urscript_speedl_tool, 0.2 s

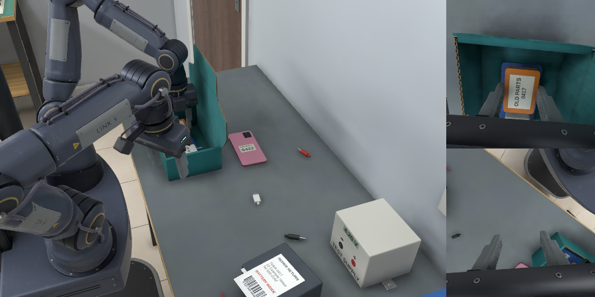R -125 607 720, 9 98 15, -86 0 51, 57. L -145 751 1075, 0 100 0, 94 0 33, 46. Base. Camera 810, -1 61 79, 100 2 0

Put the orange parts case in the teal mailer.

speedl(in_tool([0.000, 0.000, 0.000, 0.00, 0.00, 0.00]), a=5) # right
rq_move(123) # right
speedl(in_tool([0.002, 0.000, 0.100, 0.02, -0.01, 0.02]), a=5) # left
rq_move(177) # left
set_base([0.000, 0.000, 0.00])
